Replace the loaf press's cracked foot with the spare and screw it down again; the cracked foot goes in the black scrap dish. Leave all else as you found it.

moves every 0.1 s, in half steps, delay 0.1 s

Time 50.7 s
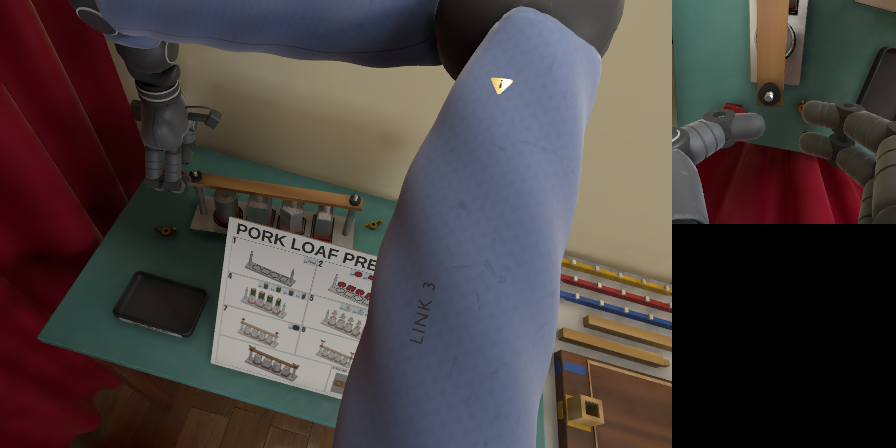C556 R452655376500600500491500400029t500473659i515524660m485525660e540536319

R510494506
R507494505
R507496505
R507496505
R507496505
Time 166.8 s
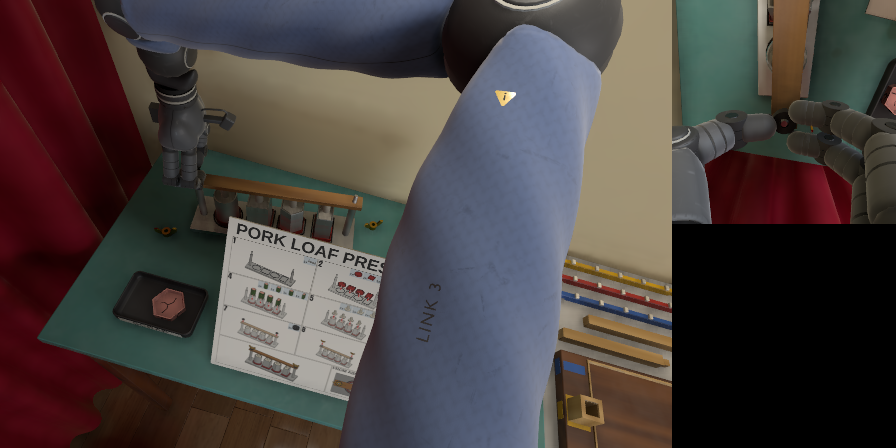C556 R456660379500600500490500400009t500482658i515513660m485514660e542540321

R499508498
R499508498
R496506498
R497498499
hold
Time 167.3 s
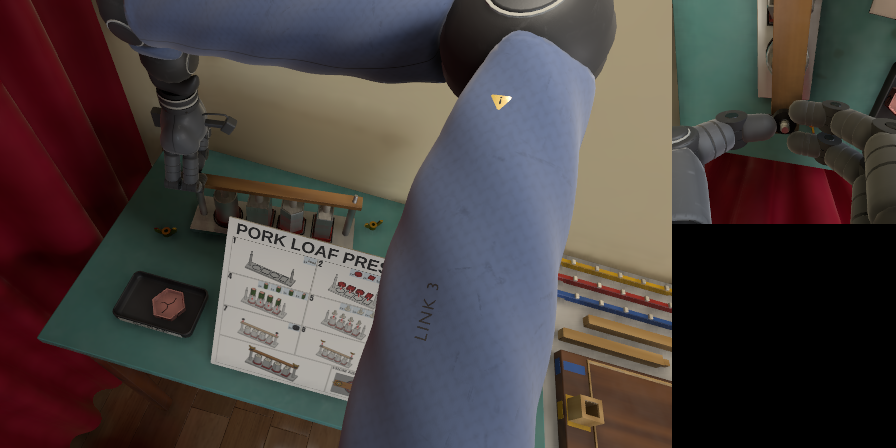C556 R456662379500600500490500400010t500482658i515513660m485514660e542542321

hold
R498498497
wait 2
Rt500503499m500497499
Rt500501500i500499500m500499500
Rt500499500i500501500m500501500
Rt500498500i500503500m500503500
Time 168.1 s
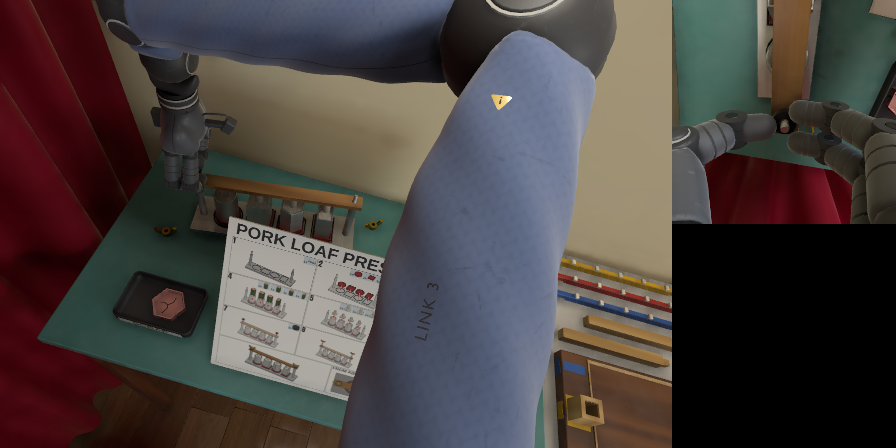C556 R456662379500600500490500400010t500482658i515513660m485514660e542542321

Rt500496500i500504500m500504500
Rt500493500i500509500m500508500
Rt500492500i500511500m500510500
hold
Rm500505500
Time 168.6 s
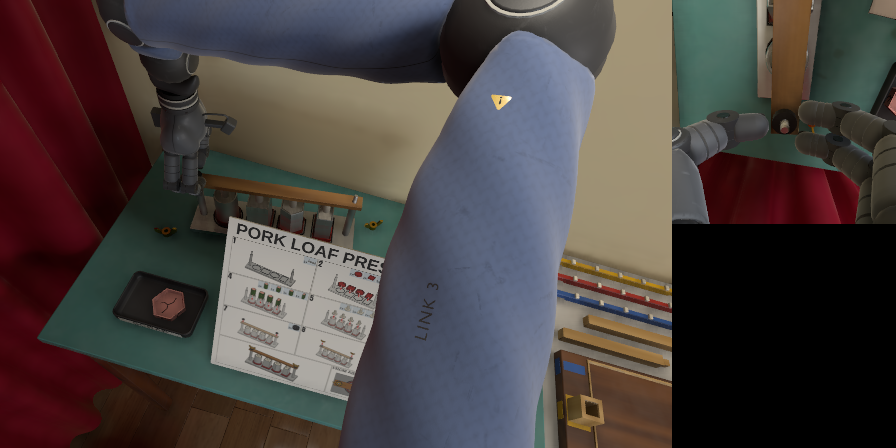C556 R456662379500600500490500400027t500474658i515523660m485523660e542542321

hold
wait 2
R497494499t500502500
R496474498t500504499i500498499m500498499
R502452496t500502500i500498500m500498500
R526440490502504499500t500501500i500499500m500499500
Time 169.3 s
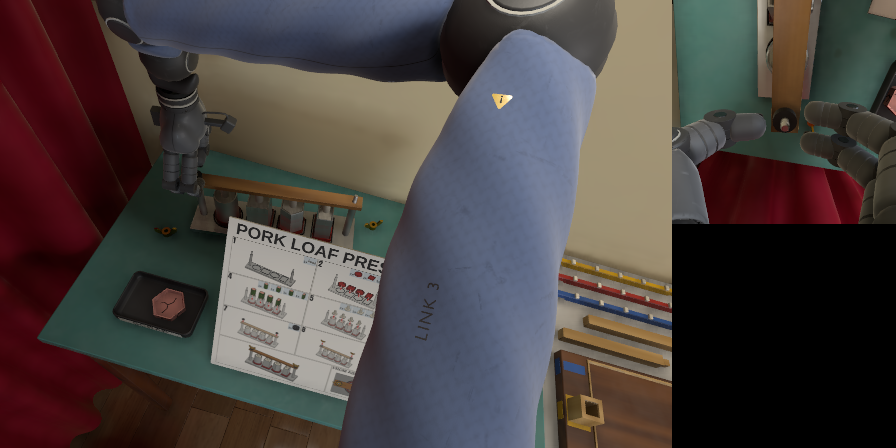C556 R456660379500600500490500400030t500473658i515526660m485526660e542541321

R552444482500510500500t500502499i500498499m500498499
R582464474500514500500t500500501i500499500m500500501
R600482470500516500500e587492459
R606492467500518500500t500499501i500500501m500500501e582478451
R605492466499518498500e574468444
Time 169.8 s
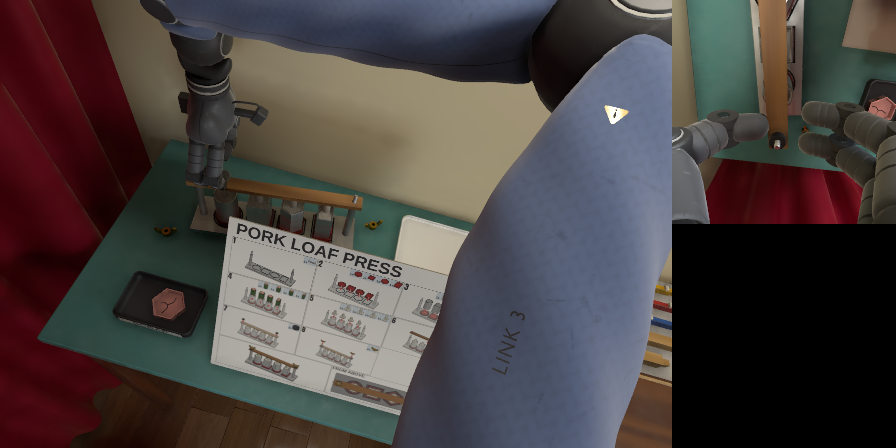C556 R473650374500600501481501402027t500475659i515524660m485525660e558535312

R605490466499518498500e576478443
R605492466497520499500e584498445
R606492467498520501500e584506445
R607492466499518498500
R606490467499518498500
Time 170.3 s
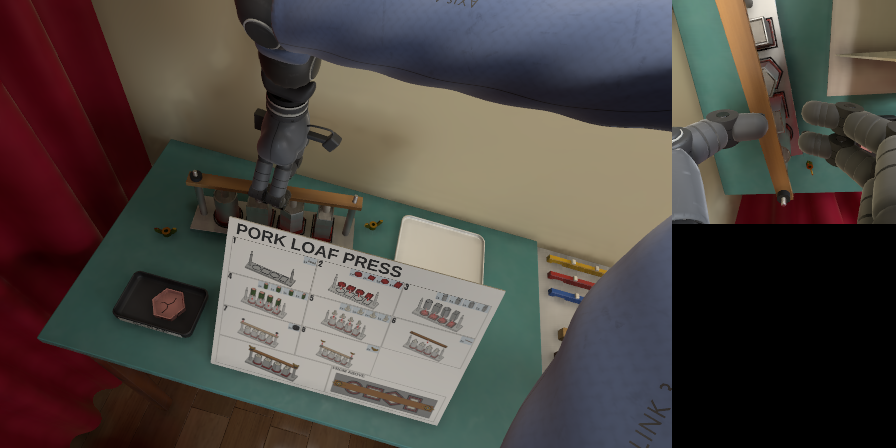C556 R504648365499600501463500407028t500474659i515524660m485524660e584530293

R605492466499518498500
R606492467499518498500e572510436
R605494466499518498500e566510435
R601502468499518498500e564518438
R592520471499518498500e564542450
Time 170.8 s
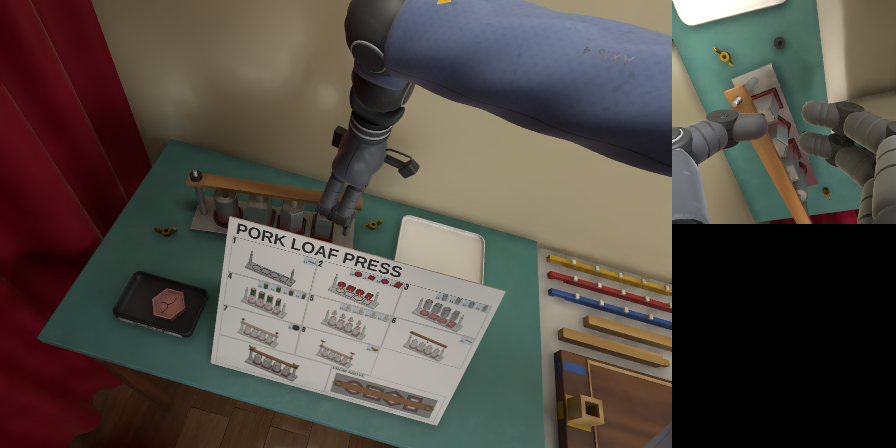C556 R530647357499600500449500414028t500474659i515524660m485524660e601533278

R560556480499512498500
R525594491
R502610499
R497610499e507558528
R496602498e505554525
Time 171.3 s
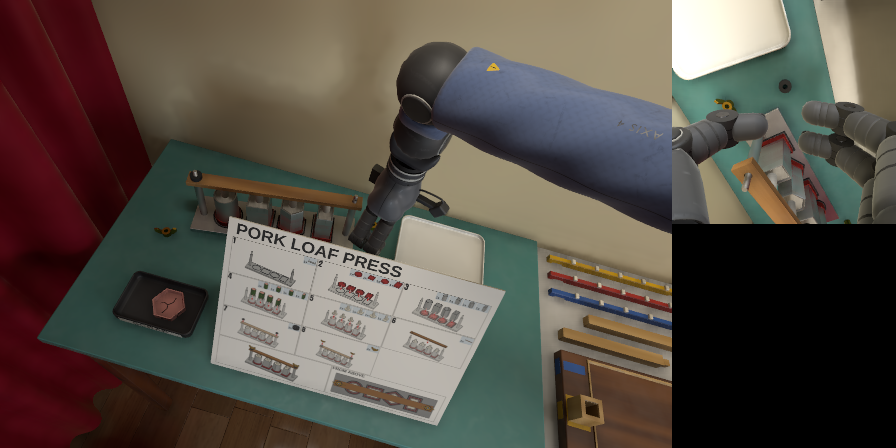C556 R544668353500600499442499418028t500474659i515524660m485524660e611549276

R497592495e506550519
R498574497
R497552499
R497526499
hold
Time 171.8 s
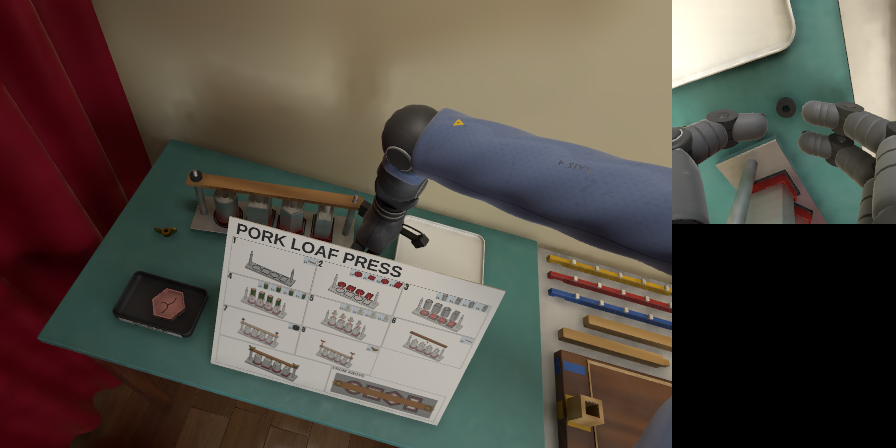C556 R544687353500600499442500418028t500474659i515524660m485524660e611557280

hold
hold
R499514498
R499530498
R499534498
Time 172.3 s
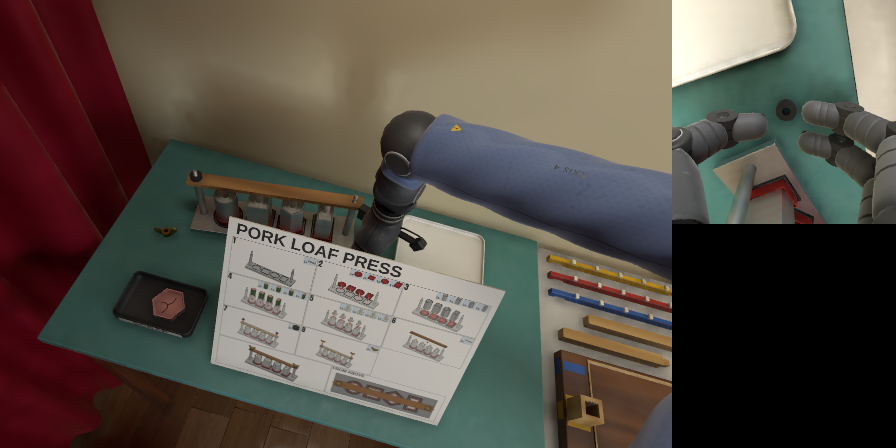C556 R544691353500600500442500418028t500474659i515524660m485524660e611560281

R498526497
R498514497
hold
hold
Rt500504500i500496500m500495500
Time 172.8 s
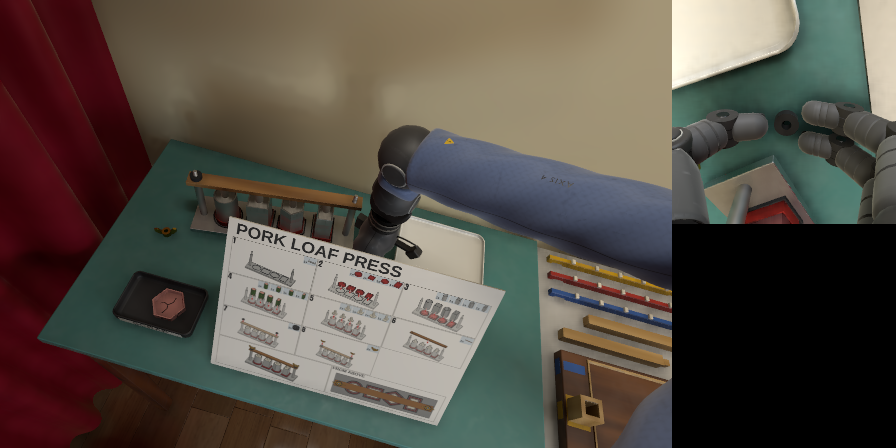C556 R544696353500600500442500418028t500474659i515524660m485524660e611562282

Rt500505500i500495500
Ri500495500m500495500
Rt500503500i500495500m500494500
Rt500503500i500495500m500494500
Rt500503500i500495500m500494500
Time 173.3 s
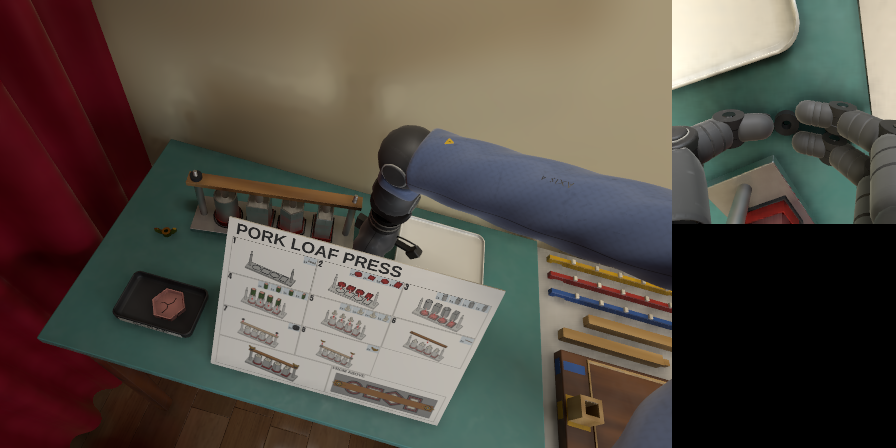C556 R544696353500600500442500418015t500480659i515517660m485516661e611562282

Rt500504500i500495500m500494500
Rt500504500i500495500m500494500
Rt500499499i500500499m500499499
Rt500501498i500498498m500498498
Rt500503497i500496497m500497497
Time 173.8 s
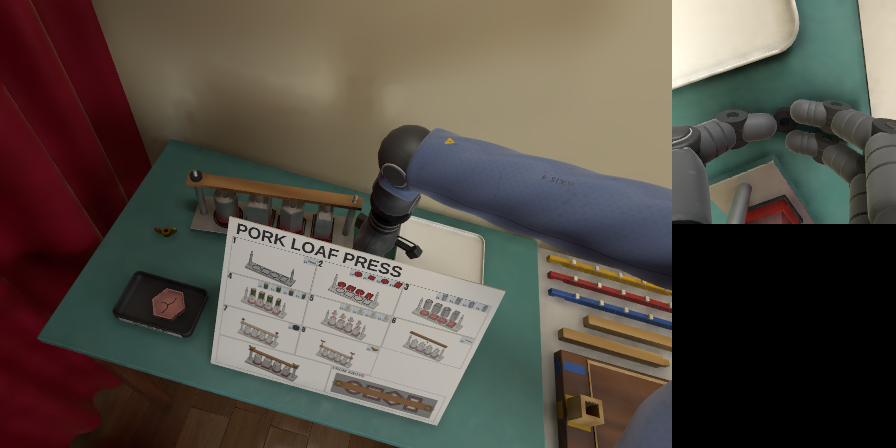C556 R544696353500600500442500418010t500481659i515514660m485512661e611562282

Rt500505498
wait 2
R497478499m500496498e500488496
R496454500e500476491
R493430504500496500500e499464487
R492418509500490500500e494460490
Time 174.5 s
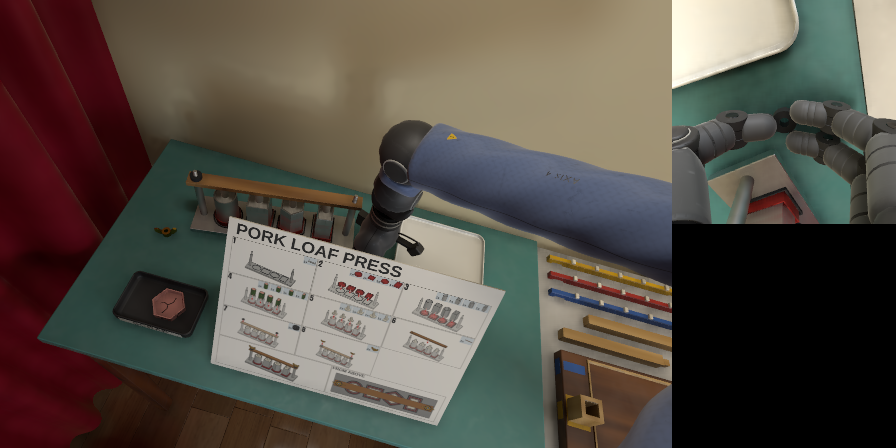C556 R544692353500600500442500418009t500482659i515514660m485513660e611559281

R488406516500486500500e489454493
R485400522500482500500e482450497
R484402528499478498500
R479406532499474498500
R479418535500470500500
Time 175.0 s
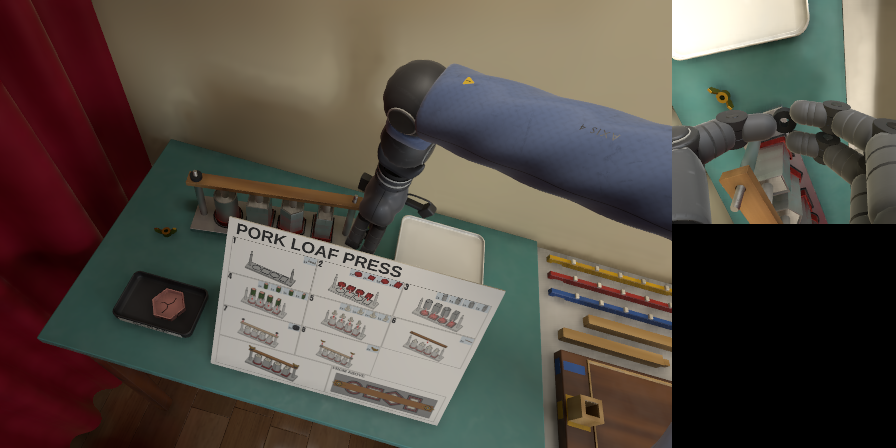C556 R541666359500600500456500410009t500482659i515514660m485513660e606544279

R478432538500468500500
R477444536500466500500e462464522
R475452537500468500500
R479474532502474499500
R485502522502480499500
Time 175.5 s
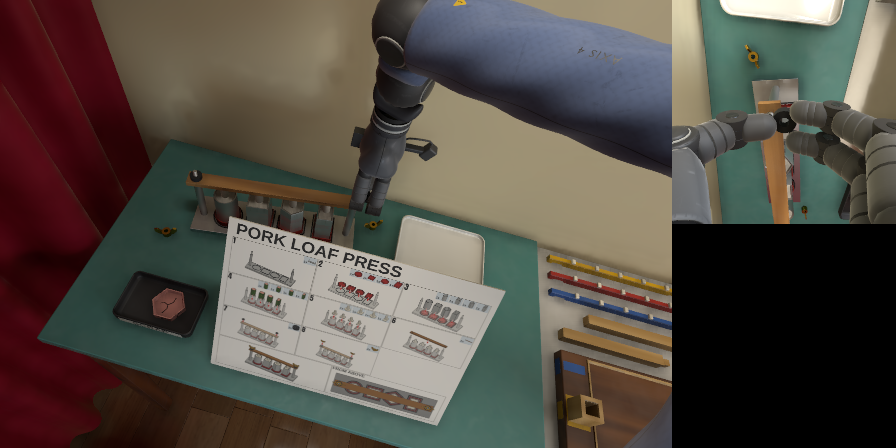C556 R536651368499600500482500402009t500482659i515514660m485513660e598535283

R493522511
R497530502
R497520499500500500500
hold
R496496498
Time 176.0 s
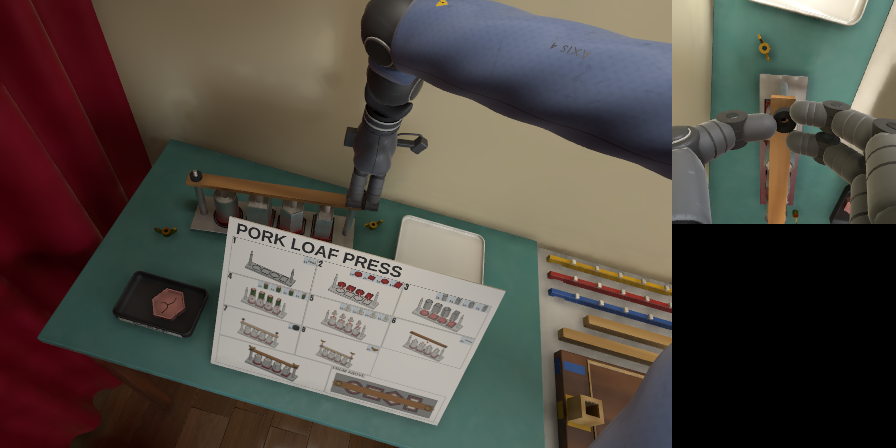C556 R534656371500600500491500400009t500482659i515514660m485513660e596537287

hold
hold
hold
R496498500
R491500500
R491502500
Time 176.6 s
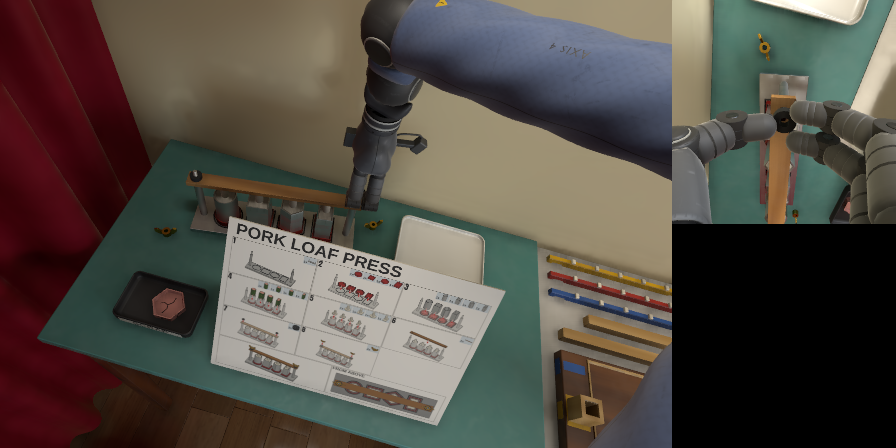C556 R534656372500600500491500400009t500482659i515514660m485513660e595537287

R496504500
R497506499
R499508498
R498510497
R498508497
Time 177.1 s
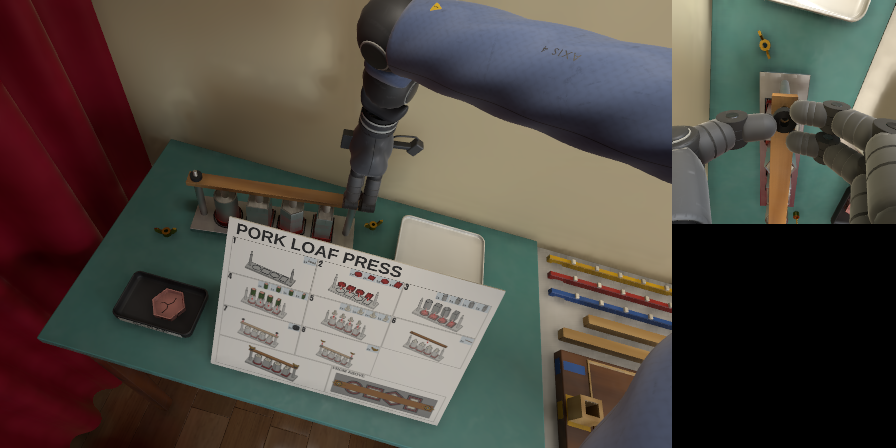C556 R534658372500600500491500400009t500482659i515514660m485513660e596539288

R497508499
R497508499
R497508499
R498508497
R498508497
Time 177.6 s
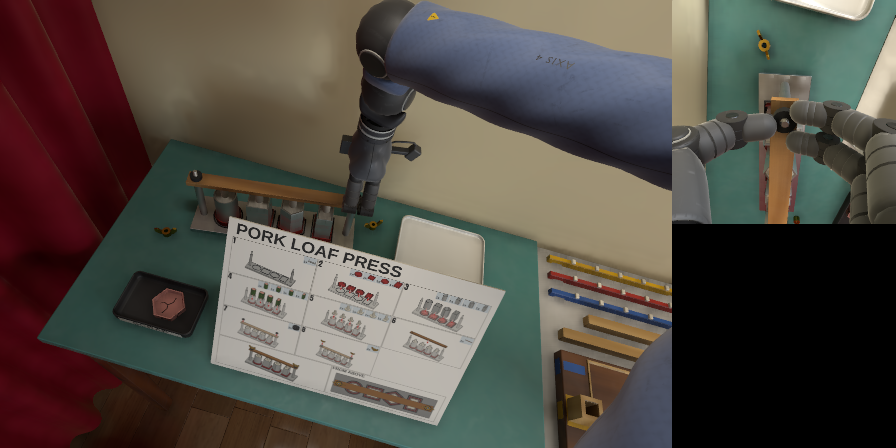C556 R533661372500600500491500400009t500482659i515514660m485513660e596540289

R498508497
R497506499
R497496499
hold
hold
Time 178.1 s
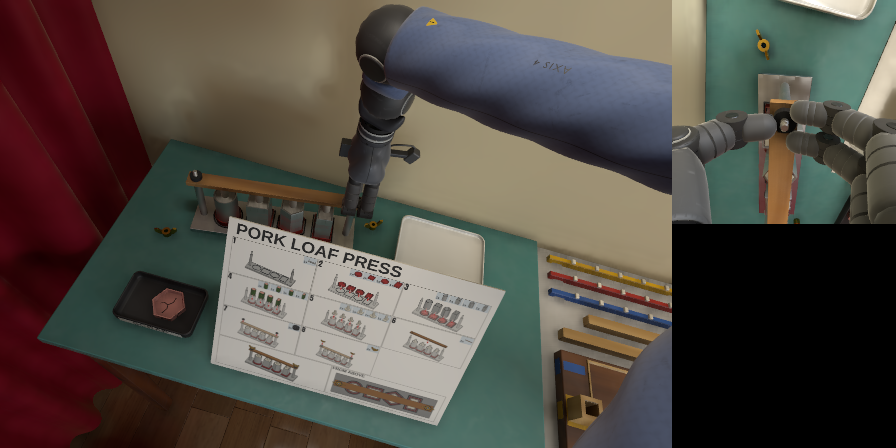C556 R533662372500600500491500400009t500482659i515514660m485513660e596541289

R498498497
hold
hold
Rt500503499i500497500m500497499
Rt500494508i500504505m500509509
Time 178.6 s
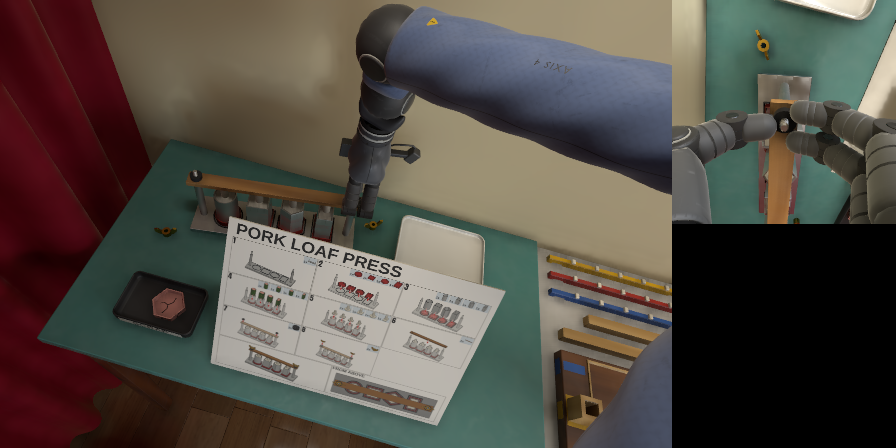C556 R533662372500600500491500400009t500482659i515514660m485513660e596541289

Rt500469520i500536520m500535520
Rt500442520i500551522m500557520
Rt500436509i500566511m500563513
Rt500460500i500547499m500549499
Rt500482497
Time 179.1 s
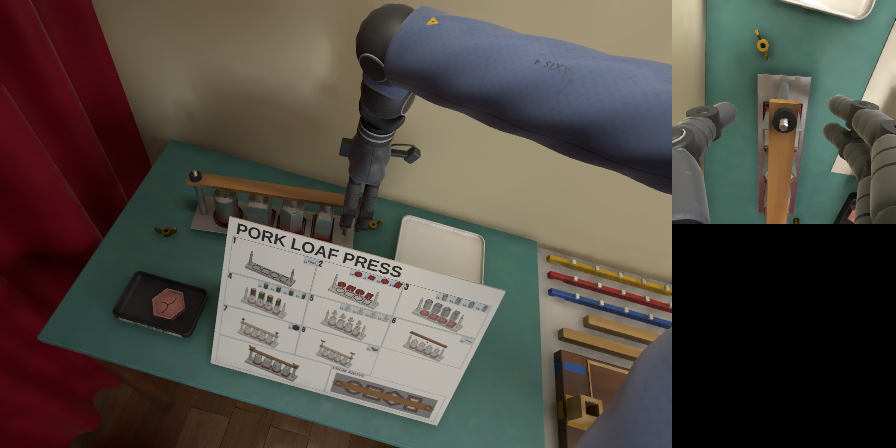C556 R534662372500600500491500400128t500421680i515573682m485571682e596541289

Rt500492498m500513497
Rt500495499
hold
R497494499t500505500i500495500m500494500
R497486499t500511500i500489500m500488500
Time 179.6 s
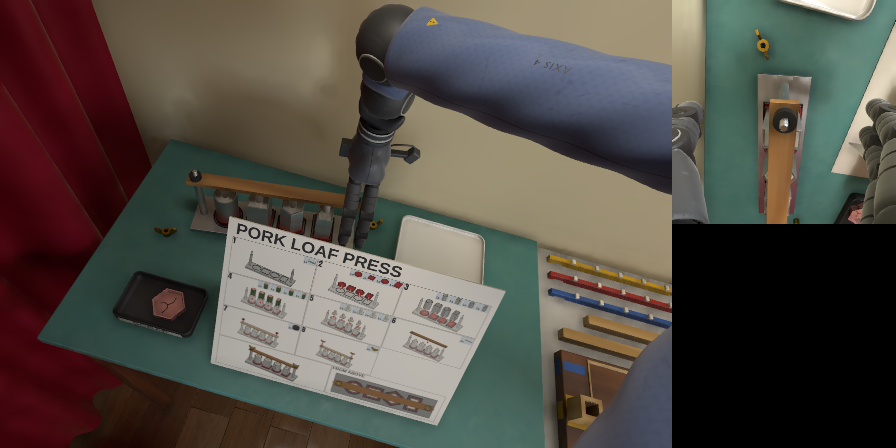C556 R533662372500600500491500400152t500409677i515589678m485590678e596541289

R497478499t500510499i500489499
R498474497t500509499i500490499m500490499
R498474497t500507499i500490499m500490499
R502476496500498500500t500507500i500488500m500489500
R507478496t500506500i500488500m500488500
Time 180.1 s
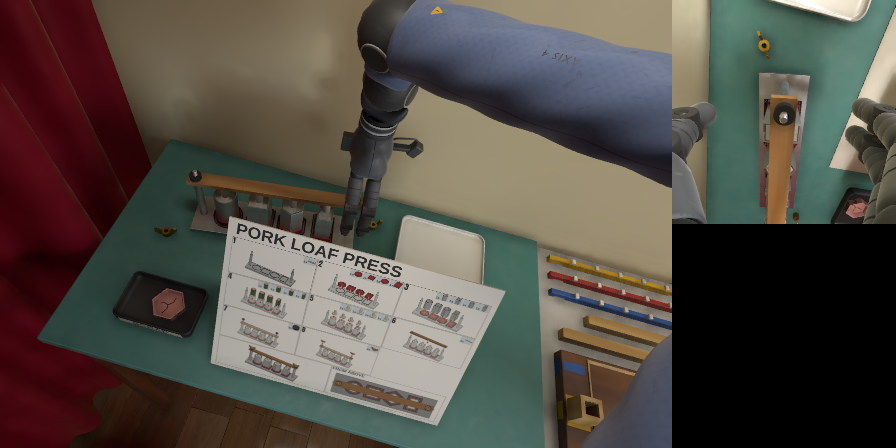C556 R534657372499600500491500400125t500424677i515572678m485572678e596539287

R514478492499496498500t500507500i500487500m500488500
R517480490499494498500t500507500i500488500m500488500
R517480490500494500500t500508500i500488500m500488500
R518486492500494500500t500508500i500488500m500488500
R523502496500492500500t500509500i500488500m500488500
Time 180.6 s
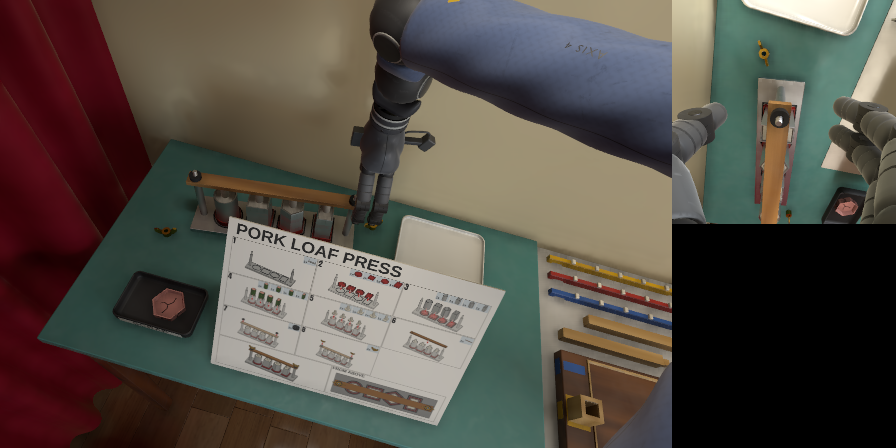C556 R537653370500600500495500400100t500434677i515555678m485556678e598537284

R526520501500490500500t500509500i500488500m500488500e508510498
R525528504500488500500t500510500i500488500m500488500
R525528504502490499500t500510500i500488500m500488500
R522530506502490499500t500511500i500488500m500488500
R518532508502492499500t500511500i500488500m500488500
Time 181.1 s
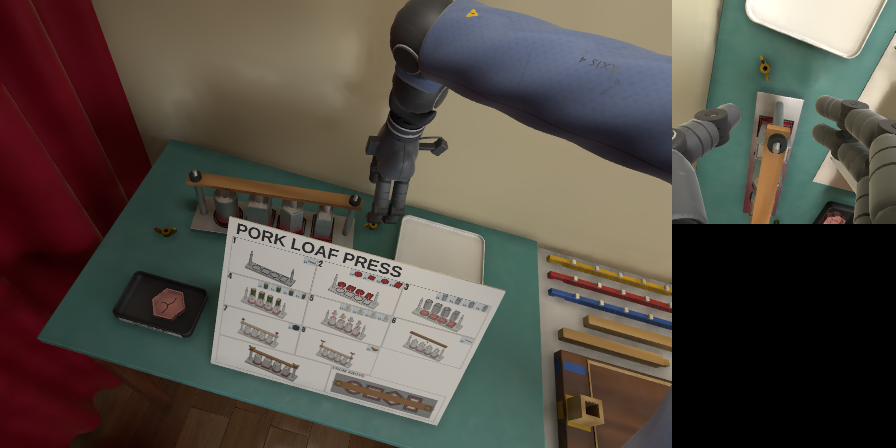C556 R545659371500600500504500400064t500449677i515536678m485537678e601540283

R512536509500492500500t500512500i500490500m500489500
R508538509500494500500t500512500i500495500m500495500
R507538512500494500500t500513500i500496500m500496500
R505536513502494499500t500513500i500498500
R502534512t500502499i500497499m500496499
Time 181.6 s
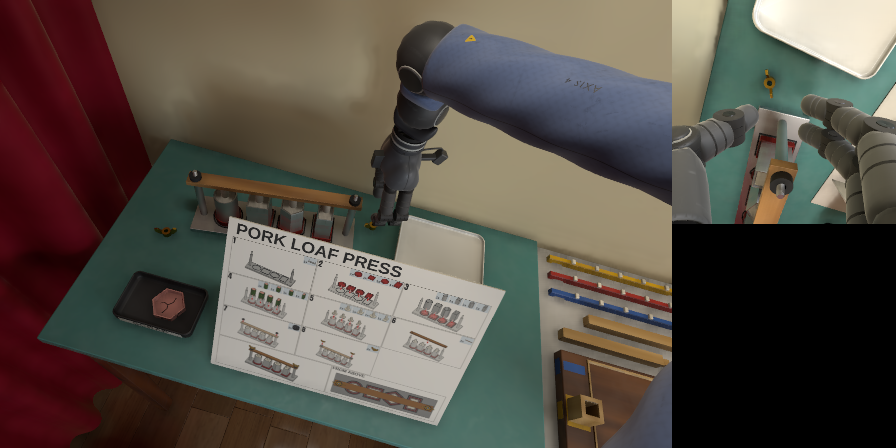C556 R548668374499600500511500401037t500466677i515525678m485526678e601545285

R502532512502496499500t500501500i500499500m500499500
R501532511t500503499i500499500m500498500e501538518
R501530511500496500500t500509498i500496499m500496499e504544516
R501528511t500513497i500493498m500493498e503540514
R500524509502498499500t500501500i500501500m500501500
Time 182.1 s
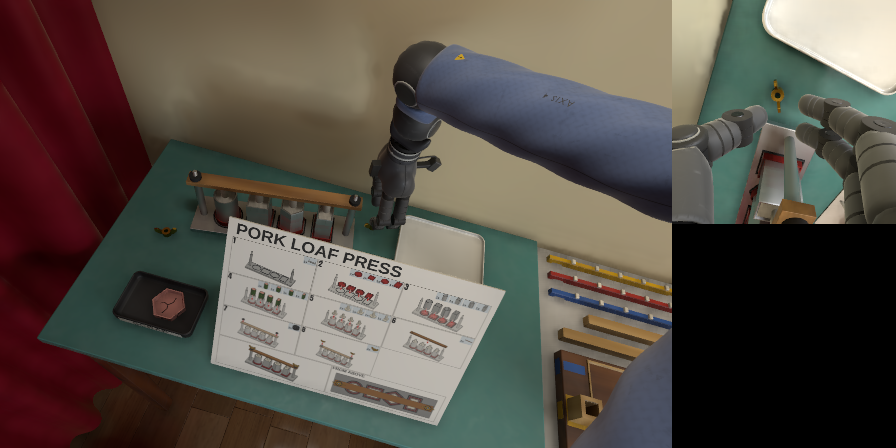C556 R550678378500600500515500401023t500476675i515521677m485521678e601554290

R499518505502498499500t500497502
R499514505t500495502
R499514505500498500500
R500512504
R499506503
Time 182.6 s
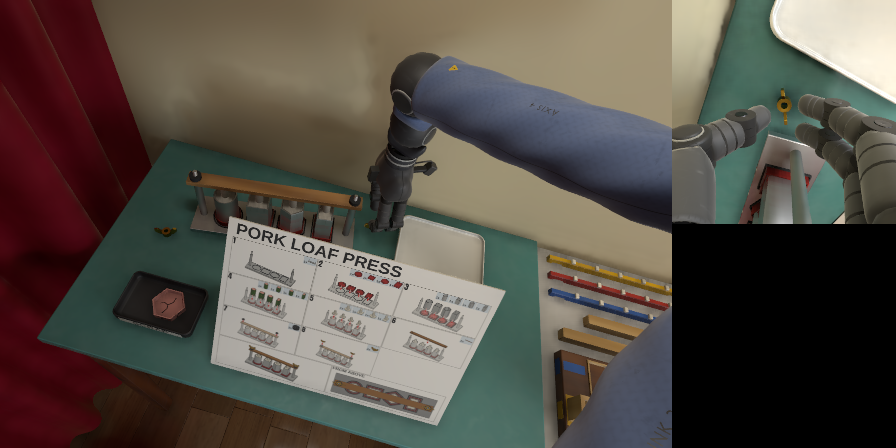C556 R550684380500600500516500401025t500475677i515523678m485523678e600557292

hold
R496496498
hold
hold
R497502499500492500500
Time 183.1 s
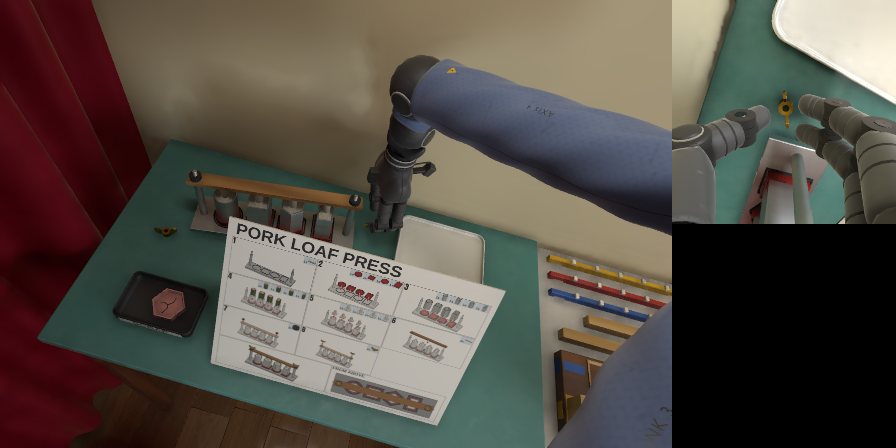C556 R550685380500600500517500401025t500475677i515523678m485523678e600557292

R497510499500484500500
R497516499500482500500
R496520498502482499500
R496524498
R496526498500496500500e502530508
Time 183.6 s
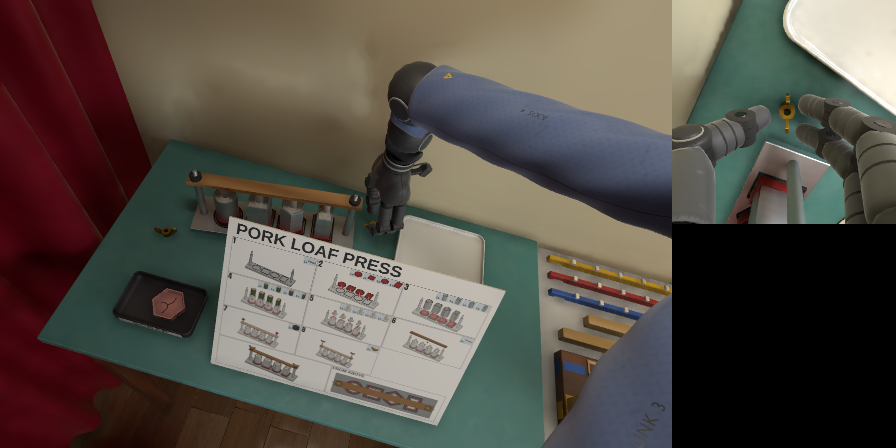C556 R550689380500600500530500404025t500475677i515523678m485523678e600559293

R499516498e502528508
Re504518502
hold
Rt500504500i500497500m500497500
Ri500496500m500496500
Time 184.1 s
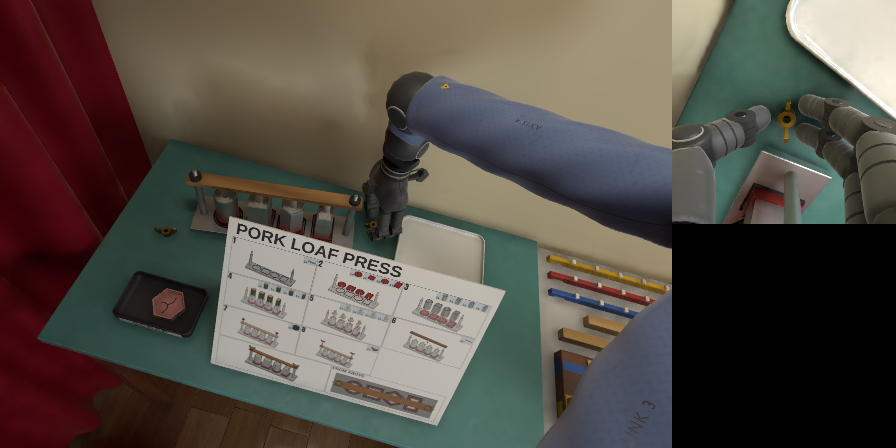C556 R550692380500600500530500405025t500475676i515523678m485523678e600562294

Rt500505500m500496500
Rt500505500i500496500m500496500
Rt500505500i500496500m500496500
Rt500505500m500496500
Rt500505500i500496500m500496500
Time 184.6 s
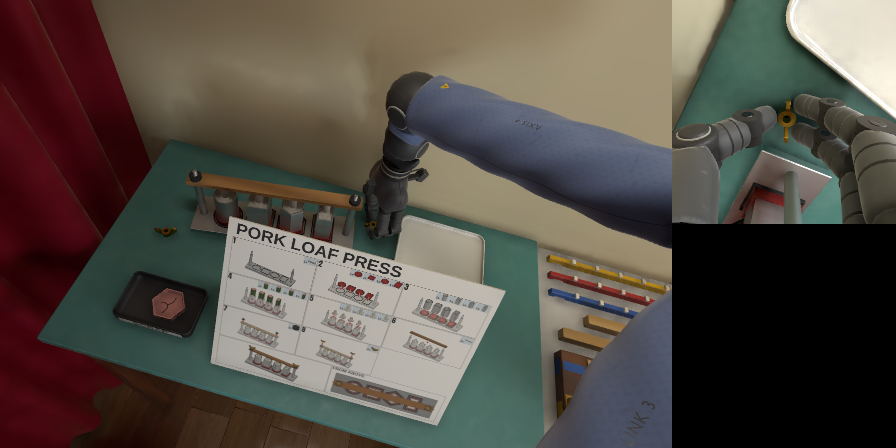C556 R550692380500600500530500405012t500483676i515517678m485517678e600562294

Rt500502500i500496500m500495500
Rt500499500m500501500
Rt500502499i500501500m500499499
Rt500506498i500499499m500497498
R497498499t500508497i500498499m500495498
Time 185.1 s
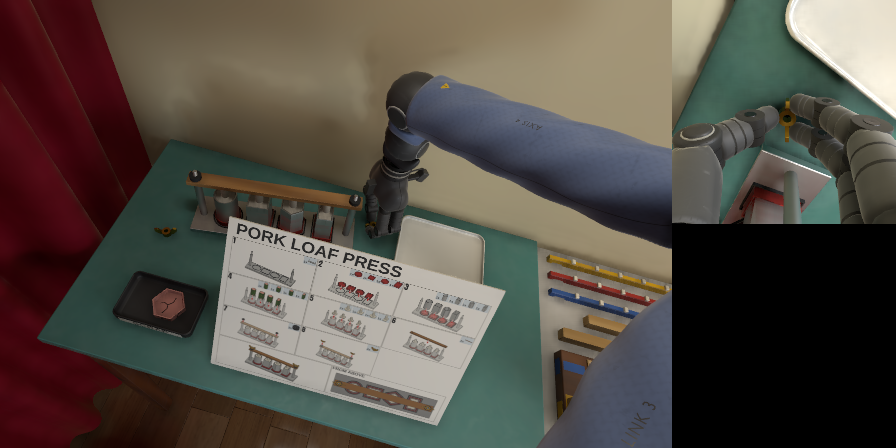C556 R550692380500600500530500405009t500484677i515515678m485516678e600562294

Ri500497499
hold
hold
R497476499
R496452498i500496499
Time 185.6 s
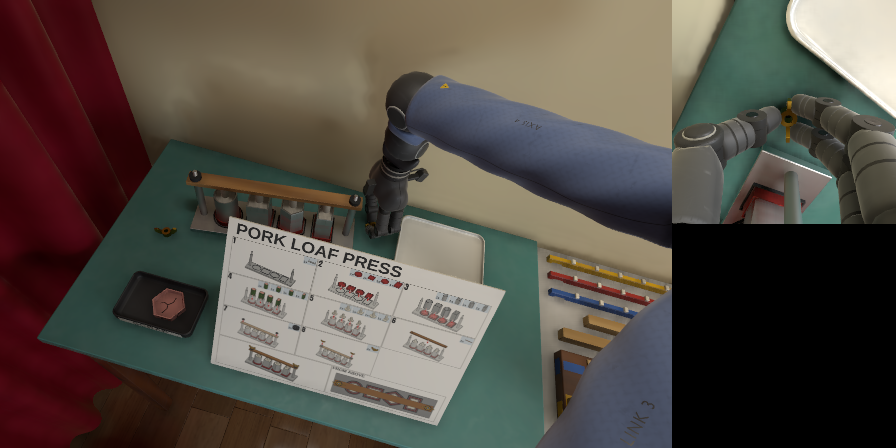C556 R550691380500600500530500405007t500486676i515515678m485516678e600561294

R495426496500502500500
R493412495500504500500
R491400496500506500500e493452488
R488396495499506498500e490448487
R484394493499510498500e489452488
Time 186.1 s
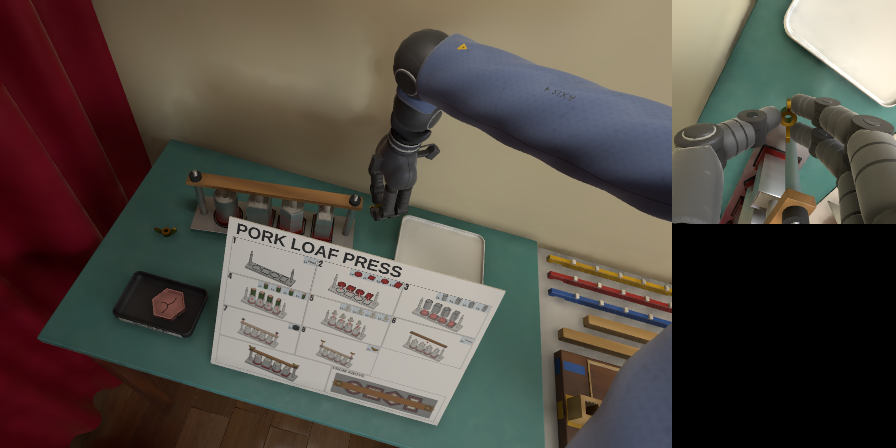C556 R549671380500600501527501404007t500486676i515514678m485516678e601553290

R479400491500514500500e490460490
R469416486498520501500e484456493
R460434482498526501500e475448496
R454448480499530498500e476456498
R456460479499532498500e485478502
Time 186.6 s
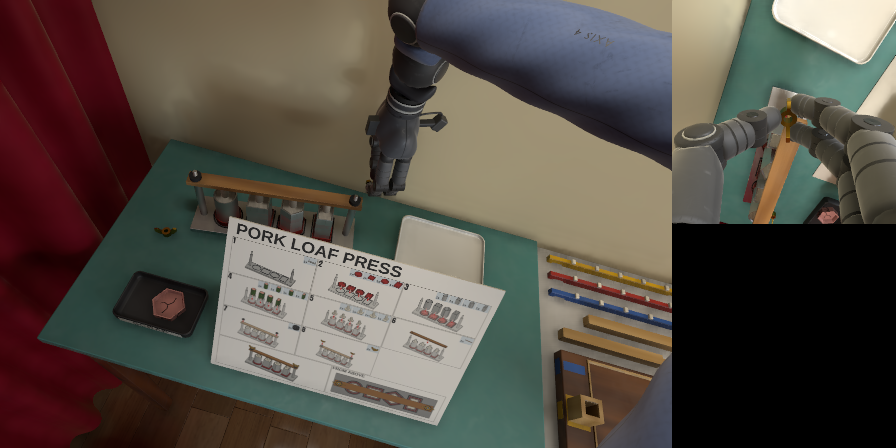C556 R542649377500600501510501400007t500486676i515514678m485516678e598538286

R461482481498528501500e494498506
R469506486498520501500
R481526490500512500500t500504499i500497499
R491532496500504500500t500503499i500498499m500496499
R498520497
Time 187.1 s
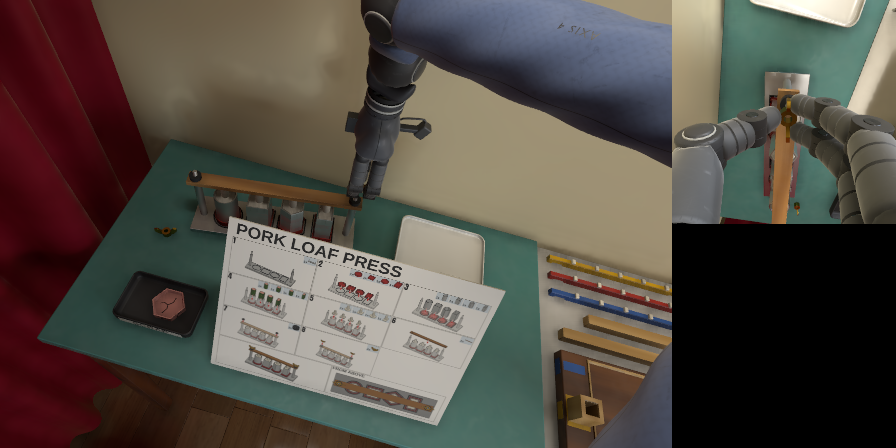C556 R534651373500600500490500400007t500485677i515514678m485516678e596538287

R498506497
hold
hold
hold
hold
R498500497
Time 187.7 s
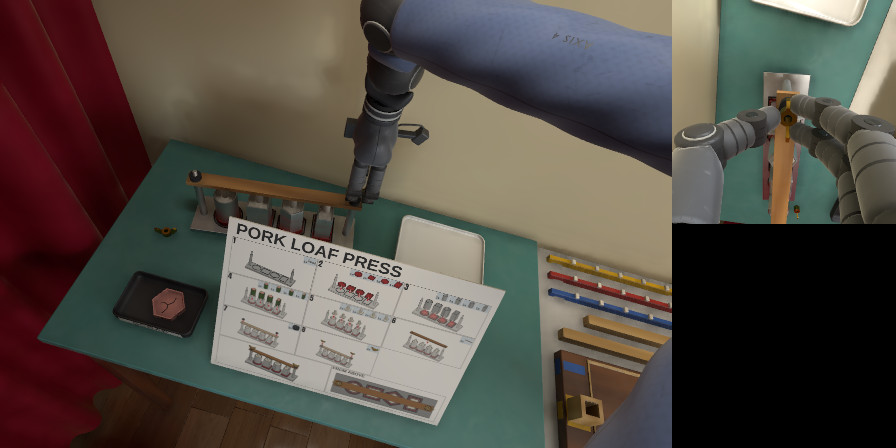C556 R534652373500600500491500400007t500485677i515514678m485516678e596538287

R498504497
R498506497
R497506499
R497506499
R497506499
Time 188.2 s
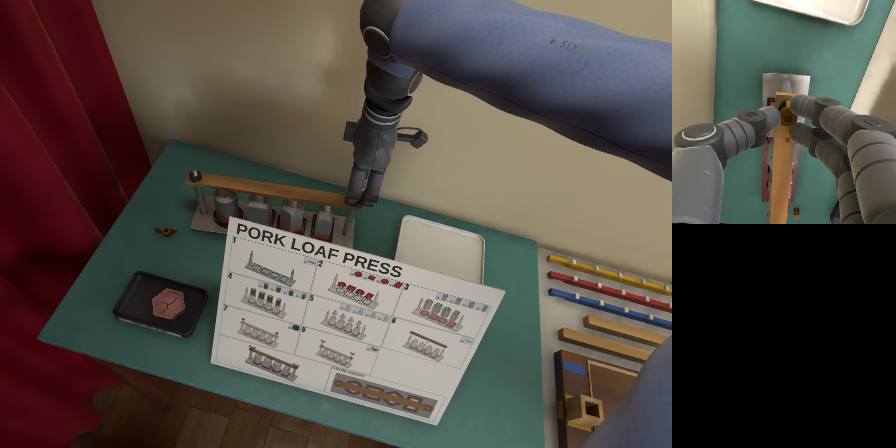C556 R534654373500600500491500400007t500485677i515514678m485516678e596540288

R498506497
hold
R499500498
R499498498t500505498i500497499
hold
Rm500495498
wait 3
Rt500503499i500499499m500498499
Rt500501500i500499500m500499500
Rt500499500i500501500m500501500
Rt500497500i500503500m500503500
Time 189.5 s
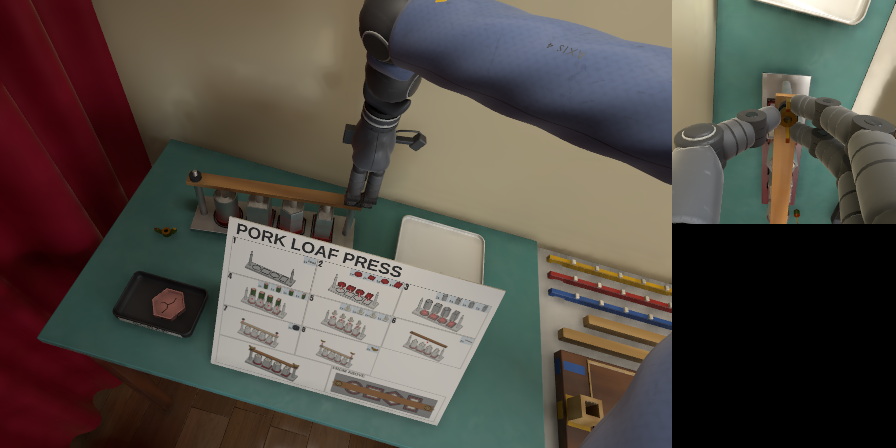C556 R534655373500600500491500400008t500485677i515515677m485516678e596540288

Rt500496500i500504500m500504500
Rt500491500i500508500m500508500
Rt500484500i500515501m500515500
Rm500512500
Rm500507500
